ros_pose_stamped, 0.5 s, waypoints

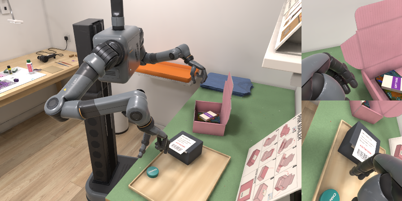R 324 -440 116, -4 -27 -96, 68 70 -23, 96, tips 17 -12 122, 28 101 125, 6 106 125, -13 40 67. L 480 184 171, 8 -42 -91, -100 1 -10, 26, tips 17 -25 124, 25 -68 125, 6 -68 125, -13 -40 67. Base. Camera 461 -1123 741, -18 86 -49, 98 21 1
right_pose: {position: {x: 0.3238, y: -0.4400, z: 0.1158}, orientation: {x: 0.366, y: 0.920, z: -0.135, w: 0.032}}
right_gripper: {position: 0.0960}
right_thumb: {thumb_x: 0.0170, thumb_y: -0.0121, thumb_z: 0.1218}
right_index: {index_x: 0.0285, index_y: 0.1006, index_z: 0.1252}
right_middle: {middle_x: 0.0056, middle_y: 0.1059, middle_z: 0.1247}
right_ring: {ring_x: -0.0131, ring_y: 0.0404, ring_z: 0.0667}
left_pose: {position: {x: 0.4803, y: 0.1845, z: 0.1706}, orientation: {x: 0.680, y: -0.700, z: 0.183, w: 0.117}}
left_gripper: {position: 0.0263}
left_thumb: {thumb_x: 0.0170, thumb_y: -0.0252, thumb_z: 0.1236}
left_index: {index_x: 0.0255, index_y: -0.0682, index_z: 0.1245}
left_middle: {middle_x: 0.0056, middle_y: -0.0679, middle_z: 0.1246}
left_ring: {ring_x: -0.0131, ring_y: -0.0402, ring_z: 0.0670}
base: {forward: 0.0000, left: 0.0000, turn_left: 0.000}

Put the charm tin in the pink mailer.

right_pose: {position: {x: 0.3198, y: -0.4476, z: 0.1158}, orientation: {x: 0.367, y: 0.919, z: -0.139, w: 0.032}}
right_gripper: {position: 0.0943}
right_thumb: {thumb_x: 0.0170, thumb_y: -0.0071, thumb_z: 0.1238}
right_index: {index_x: 0.0285, index_y: 0.1006, index_z: 0.1242}
right_middle: {middle_x: 0.0056, middle_y: 0.1039, middle_z: 0.1247}
right_ring: {ring_x: -0.0132, ring_y: 0.0404, ring_z: 0.0668}
left_pose: {position: {x: 0.4810, y: 0.1849, z: 0.1703}, orientation: {x: 0.680, y: -0.700, z: 0.182, w: 0.117}}
left_gripper: {position: 0.0262}
left_thumb: {thumb_x: 0.0169, thumb_y: -0.0252, thumb_z: 0.1238}
left_index: {index_x: 0.0253, index_y: -0.0683, index_z: 0.1245}
left_middle: {middle_x: 0.0056, middle_y: -0.0681, middle_z: 0.1247}
left_ring: {ring_x: -0.0131, ring_y: -0.0400, ring_z: 0.0672}
base: {forward: 0.0000, left: 0.0000, turn_left: 0.001}
